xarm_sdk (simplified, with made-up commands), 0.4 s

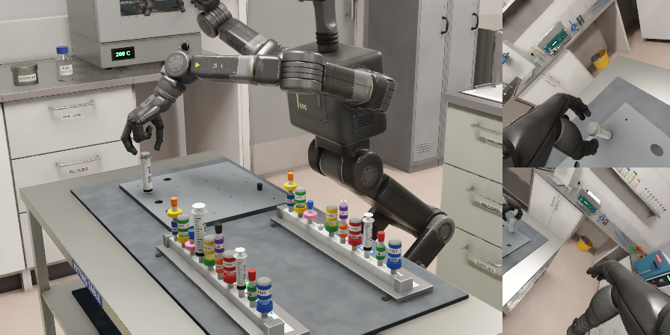R 370 -396 1272, 0 0 -100, 100 0 0, 96, tips 15 -12 123, 21 106 124, 4 106 125, -13 107 122, -28 104 102. L 637 49 997, 0 0 -100, -99 17 0, 44, tips 15 -17 124, 24 -76 125, 6 -76 125, -10 -40 66, -22 -40 59. Base. Camera 1241 1654 1534, -46 -82 -33, -87 50 -2
right.set_servo_cartesian([370.0, -396.2, 1272.2, -180.0, -0.1, 90.0])
right.set_gripper_position(850)
right.move_thumb(14.9, -12.0, 123.1)
right.move_index(21.1, 105.6, 124.2)
right.move_middle(3.9, 106.3, 125.3)
right.move_ring(-12.5, 106.7, 121.6)
right.move_little(-28.1, 104.4, 102.2)
left.set_servo_cartesian([636.8, 49.3, 996.5, 180.0, -0.2, -99.9])
left.set_gripper_position(386)
left.move_thumb(15.2, -17.3, 124.4)
left.move_index(23.7, -75.6, 125.3)
left.move_middle(6.4, -76.2, 125.2)
left.move_ring(-10.2, -40.2, 65.7)
left.move_little(-21.7, -39.5, 59.1)
base.move(0.0, 0.0, 0.0)

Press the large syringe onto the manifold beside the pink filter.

right.set_servo_cartesian([370.3, -396.2, 1272.1, -179.9, -0.1, 90.0])
left.set_servo_cartesian([638.7, 49.9, 957.3, 179.9, -0.2, -99.8])
left.set_gripper_position(271)
left.move_thumb(15.3, -23.6, 124.5)
left.move_index(23.7, -68.0, 125.3)
left.move_middle(6.4, -68.6, 125.2)
left.move_ring(-10.2, -40.2, 65.4)
left.move_little(-21.7, -39.7, 59.1)
